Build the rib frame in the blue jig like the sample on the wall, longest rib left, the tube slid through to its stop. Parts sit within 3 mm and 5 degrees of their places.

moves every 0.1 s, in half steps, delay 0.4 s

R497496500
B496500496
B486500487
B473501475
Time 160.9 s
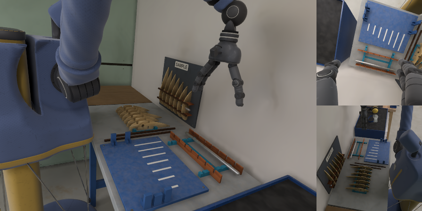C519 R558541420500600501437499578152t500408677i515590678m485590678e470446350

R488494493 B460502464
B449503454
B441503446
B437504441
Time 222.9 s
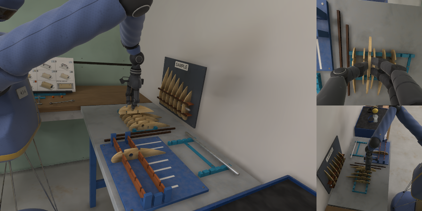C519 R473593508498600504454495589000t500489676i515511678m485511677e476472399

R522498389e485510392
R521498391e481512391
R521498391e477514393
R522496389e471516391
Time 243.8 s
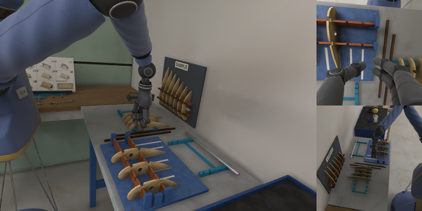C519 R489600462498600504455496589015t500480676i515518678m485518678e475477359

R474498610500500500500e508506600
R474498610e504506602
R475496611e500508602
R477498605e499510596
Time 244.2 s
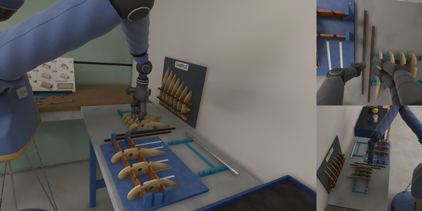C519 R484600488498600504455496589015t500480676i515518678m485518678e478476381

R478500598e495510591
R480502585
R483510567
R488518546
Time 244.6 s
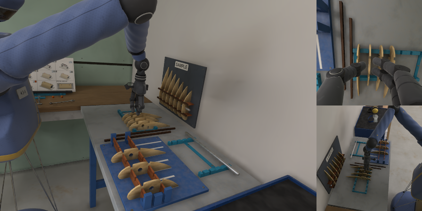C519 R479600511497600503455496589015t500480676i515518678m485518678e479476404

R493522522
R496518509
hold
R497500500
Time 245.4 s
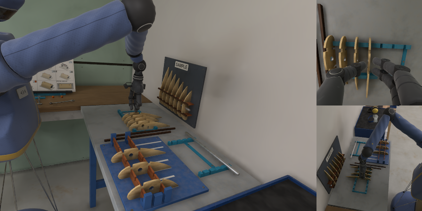C519 R475605532497600504455496589015t500480676i515518678m485518678e478481424

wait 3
R499506502500498500500
R499512502
R499516502
R497516500
R496518502e504510505
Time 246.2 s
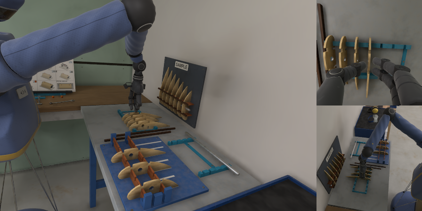C519 R475605532498600504455495589015t500480676i515518678m485518678e478481424

R496520502
R496516502
R497512500
R499506502
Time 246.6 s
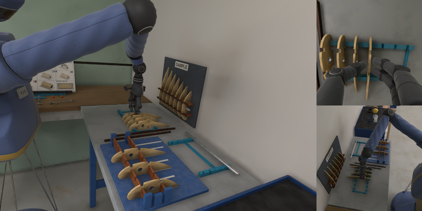C519 R475608532497600504454495589015t500480676i515518678m485518678e479483424

hold
hold
hold
Rt500504500i500495500m500495500
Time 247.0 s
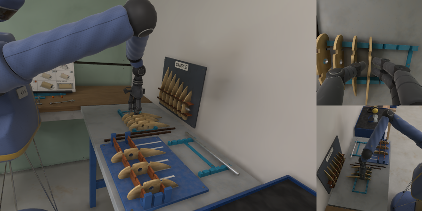C519 R475612532497600504454495589015t500480676i515518678m485518678e480485425

hold
Rt500504500i500495500m500495500
Rt500504500i500495500m500495500
Rt500504500i500495500m500495500
Rt500504501i500495500m500495500
Rt500503499i500497499m500497499
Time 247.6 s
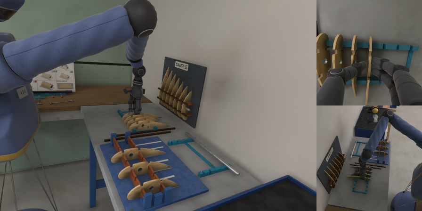C519 R475612532497600504454495589010t500483676i515515678m485515678e480485425

Rt500511494i500491495m500491495
Rt500520489i500485492m500484492
Rt500522489i500483492m500483492
R497488500
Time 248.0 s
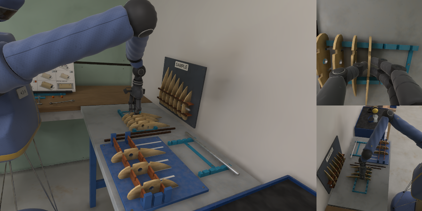C519 R475612532497600504454495589003t500486677i515511679m485511679e480485425

R497472500
R497450500m500483492
R498432499e483464490
R497426488e481458479
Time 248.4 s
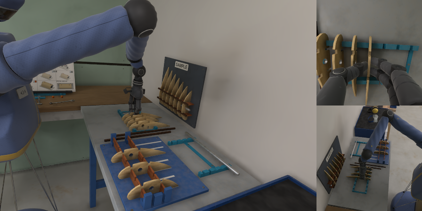C519 R475612532497600504454495589000t500487676i515510677m485510678e480485425

R495432469
R495452446
R496474428
R497490413e507492420
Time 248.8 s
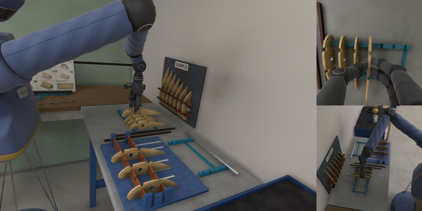C519 R475604532497600504454495589000t500488676i515510678m485510678e478480423

R495496402e505492409
R494496396e502494402
R494498394e500500398
R495498392e497502396
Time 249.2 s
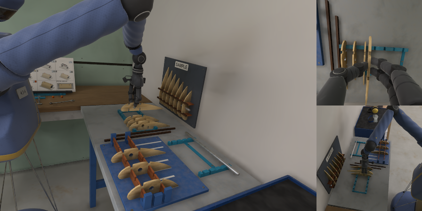C519 R475594524498600504454495589000t500488676i515510678m485510678e476474411

R495498392e494504396
R495496392e491506394
R494496394e487508393
R494496394e481510394
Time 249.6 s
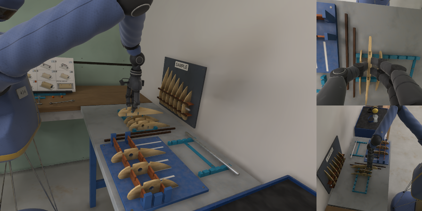C519 R474593500498600505454495589000t500488676i515510678m485510678e477472391

R494498391e478512392
R494498396e476514398
R495498409e473514408
R495506426e480518426
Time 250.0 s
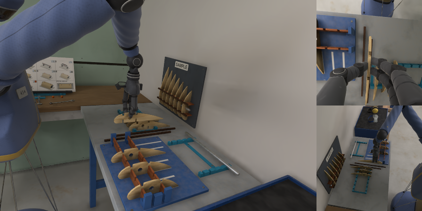C519 R473593477498600505454495589000t500488676i515510678m485510678e474473368

R496518445497502500500e490524446
R497526463e499524467
R497528483e506520485
R498516496
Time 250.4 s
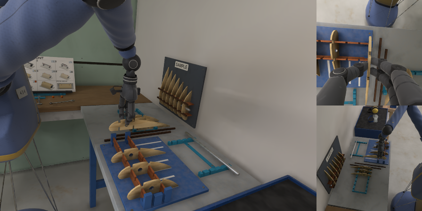C519 R473593455498600505454495589000t500488676i515510678m485510678e469475346

R496506502
hold
hold
hold
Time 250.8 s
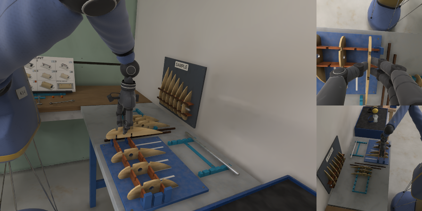C519 R473597447497600504455495589000t500488676i515510678m485510678e468479339

hold
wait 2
R499504502501500498500
R498510503502498497500
R496516502
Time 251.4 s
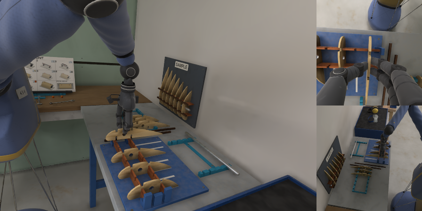C519 R472599446497600504455496589000t500488676i515510678m485510678e468480339

R496518502
R499518502
R499518502
R497518500
R497516500
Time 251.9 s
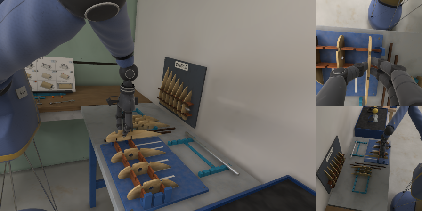C519 R472601447498600505454495589000t500488676i515510678m485510678e469481339

R497516500e505512496
R496518502e506512495
R496516502e506512495
R499510502e505510496
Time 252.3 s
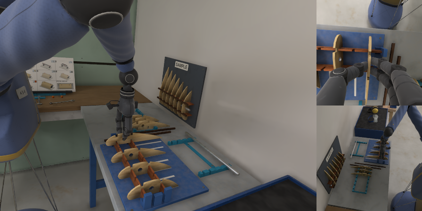C519 R472606447498600505454495589000t500488676i515510678m485510678e471484340

R499504502e503508492
Re500504493
hold
hold
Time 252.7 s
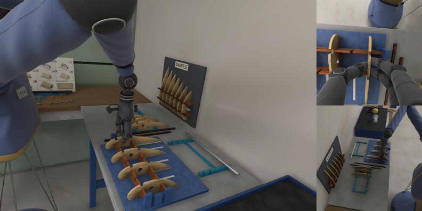C519 R472610447498600505454495589000t500488676i515510678m485510678e472486340

Rt500511495i500492496m500491496
Rt500499500i500499500m500499500
Rt500498500i500501500m500501500
Rt500497500i500503500m500503500
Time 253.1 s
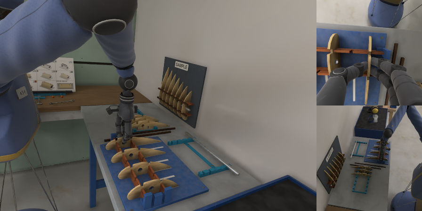C519 R472610447498600505454495589000t500488676i515510678m485510678e472486340

Rt500497500i500504500m500504500
Rt500495500i500507500m500507500
Ri500505500
Rt500498500m500504500
hold
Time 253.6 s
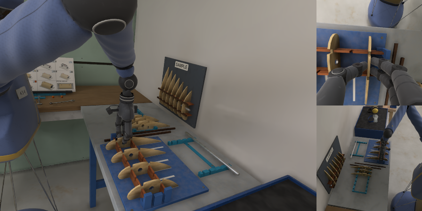C519 R472610447498600505454495589005t500485676i515512678m485512678e472486340

Ri500501500
R497486500
R497466500
R498450509
R499444519
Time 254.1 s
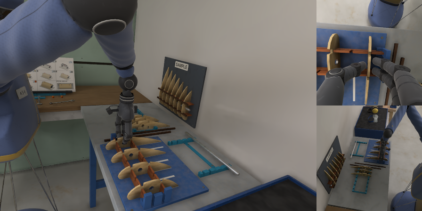C519 R472611447498600505454495589015t500480676i515518678m485519678e472486340

R502456538e497474525
R503478560e512480551
R507494582e525488578
R508498600e530492594
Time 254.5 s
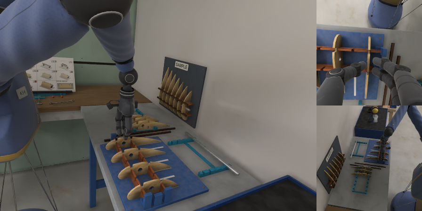C519 R473604447499600505454495589015t500480676i515518678m485519678e471483340

R510498612t500499500e530494604
R509496616e528498607
R507498615e523502607
R508498613502500501500e517504605
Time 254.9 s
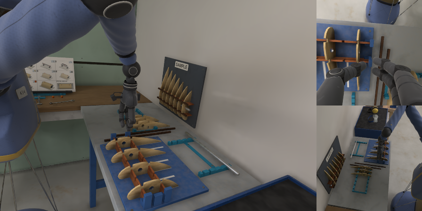C519 R474600461498600504454495589015t500480676i515518678m485519678e472478351

R510496614e513506607
R510498614e509508606
R510500612e506508604
R508498603501500498500
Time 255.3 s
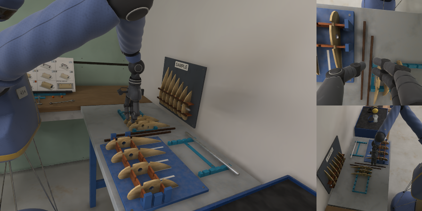C519 R476600484498600504454496589016t500480676i515518678m485519678e478477374

R506500589
R503510570
R502518548
R499522524
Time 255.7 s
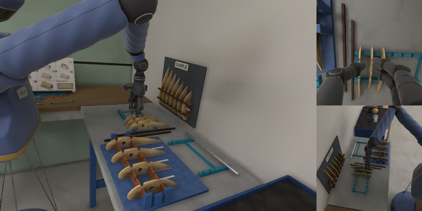C519 R479600508497600504454495589016t500480676i515518678m485519678e479477398

R498518509
hold
R496500502500500500500
hold
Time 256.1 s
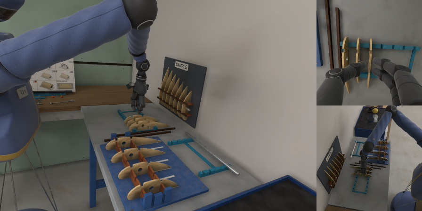C519 R480603521497600504454495589016t500480676i515518678m485519678e480480412

hold
hold
R499504502
R498510503498502499500
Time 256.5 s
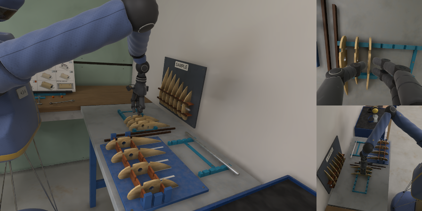C519 R480605522497600504454495589016t500480676i515518678m485519678e481482414

R496514502
R496516502e502508507
R497518500
R499518502
R499516502
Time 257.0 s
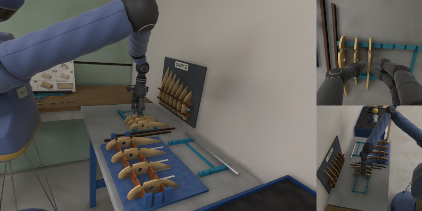C519 R480606522498600504454496589016t500480676i515518678m485519678e481482414

R497514500
hold
hold
hold
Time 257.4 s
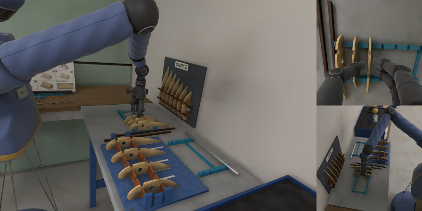C519 R480610522498600503455496589016t500480676i515518678m485519678e481484416

hold
Rt500503500i500497500m500496500
Rt500504500i500496500m500495500
Ri500496500m500495500
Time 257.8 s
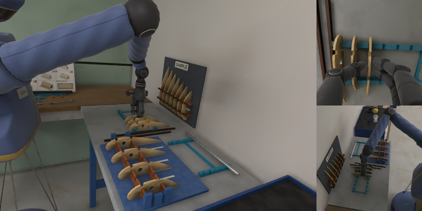C519 R480612522498600503455496589016t500480676i515518678m485519678e482485416

Rt500504500i500496500m500495500
Rt500504500i500496500m500495500
Ri500496500m500495500
Rt500501500i500496500m500499499
Rt500499500i500495500m500500499
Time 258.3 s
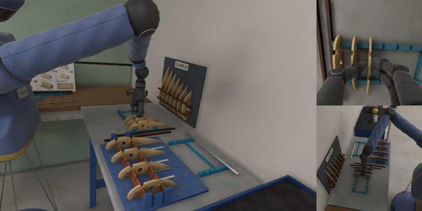C519 R480612522498600503455496589009t500483676i515515678m485514678e482485416

Rt500504499i500498499m500496499
Rt500513495i500492496m500489496
Rt500521490i500487493m500483493
Rt500522489i500484493m500482492
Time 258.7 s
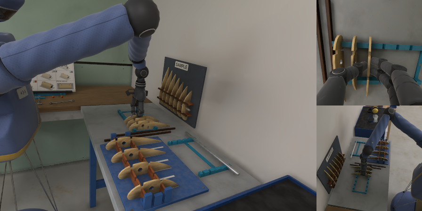C519 R480612522498600503455496589004t500485677i515511678m485512678e482485416

R498496503i500484493m500482492
R498480503
R497462500m500482492
R497440498e487470488
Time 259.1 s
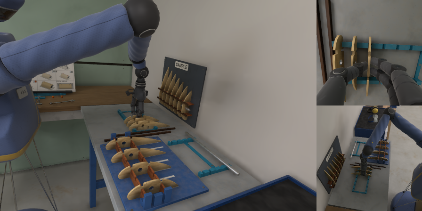C519 R480612522498600503455496589000t500487676i515510677m485510678e482485416

R496428495e482460484
R498428479e484462468
R501440458e488470452
R506462435e495482432
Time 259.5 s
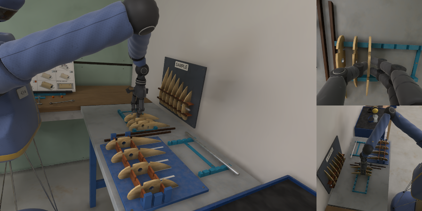C519 R480607522498600503455496589000t500487676i515510677m485510678e481483415

R507482420e501492421
R507496406e502498410
R506498398e501500401
R507498393e497502396
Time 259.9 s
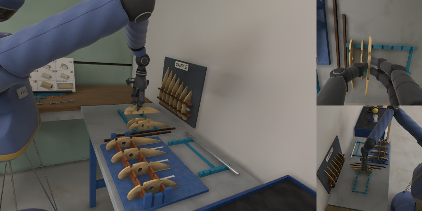C519 R480594516498600504454496589000t500487676i515510677m485510678e478475408

R508496392e493504395
R508498392e490506396
R508498392e486508395
R507496393e482510397
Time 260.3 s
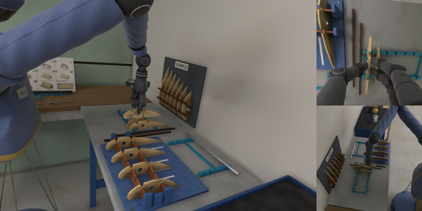C519 R482593495498600504455495589000t500487676i515510677m485510678e477474389

R507496393e477512396
R507498393e474514397
R507498393e472516397
R508498392e467520396
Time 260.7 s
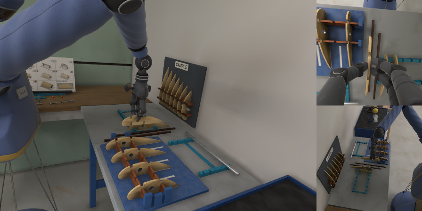C519 R484593475498600504455495589000t500487676i515510677m485510678e475474366

R507496393e463522398
R507496393e459524400
R508498394e457526404
R507498403e459528415
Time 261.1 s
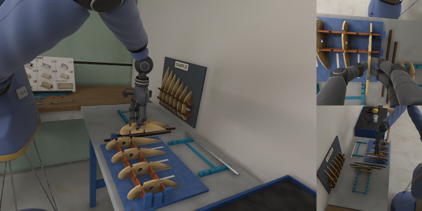C519 R486593449498600504455495589000t500487676i515510677m485510678e469477344

R506500415e463528425
R503510435e474528444
R503522452e487528461
R501526476e498524479
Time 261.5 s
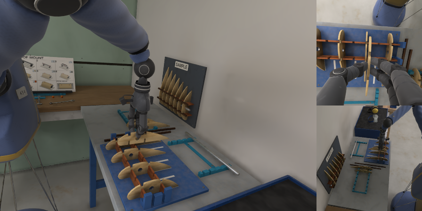C519 R489593427498600504455495589000t500487676i515510677m485510678e460482323

R499522492e504518491
R497514500e504512495
Rm500481491e499506494
hold
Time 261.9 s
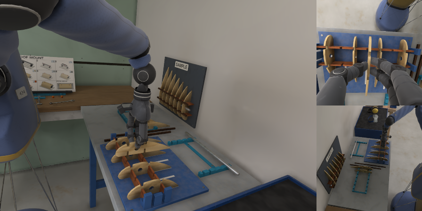C519 R490596413498600504455495589000t500487676i515510677m485510678e454487311

hold
hold
hold
hold
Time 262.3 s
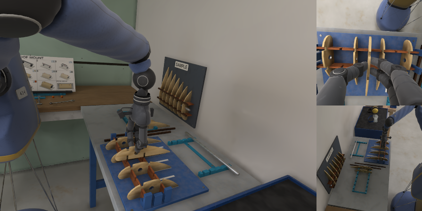C519 R490599413498600503455496589000t500487676i515510677m485510678e454489310

hold
hold
R496496502
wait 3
R496502502501498498500
R495508504501496498500
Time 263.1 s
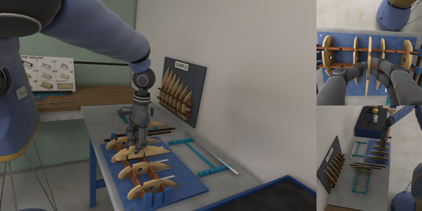C519 R490599413498600503455496589000t500487676i515510677m485509678e455489310

R496512502
R496516502
R499518502
R499518502
R497516500e504508498
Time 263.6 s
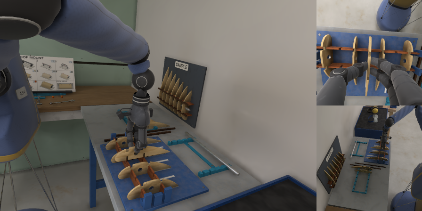C519 R489600413498600504453496588000t500487676i515510677m485510678e455490310

R496516502
R496516502
R497518500
R497516500
